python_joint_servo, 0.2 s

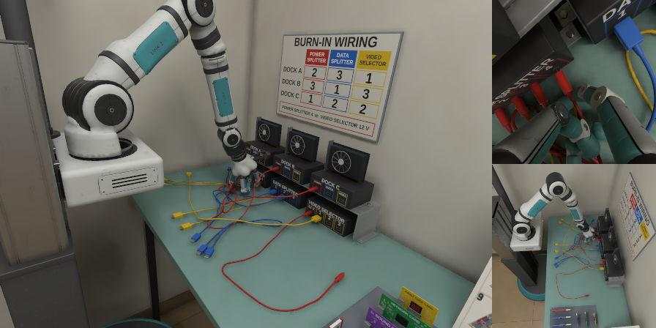R joints -13 42 121 27 -13 165, 593 98 820, 49 1 -87, -87 0 -49, 39, tips 0 28 100, 8 -1 147, 16 22 108, -16 22 109, -8 -1 147. Torso joints 713. Base. Camera -43 -704 1305, 56 75 -36, 81 -58 6
arm.servo_j([-0.227, 0.734, 2.111, 0.473, -0.226, 2.874])
arm.gripper.move(0.039)
arm.move_thumb(0.000, 0.028, 0.100)
arm.move_index(0.008, -0.001, 0.147)
arm.move_middle(0.016, 0.022, 0.108)
arm.move_ring(-0.016, 0.022, 0.109)
arm.move_little(-0.008, -0.001, 0.147)
torso.move(0.713)
base.move(0.000, 0.000, 0.000)

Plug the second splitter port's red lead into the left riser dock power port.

arm.servo_j([-0.230, 0.727, 2.128, 0.456, -0.237, 2.895])
arm.move_index(-0.012, 0.000, 0.134)
arm.move_little(0.012, 0.000, 0.134)
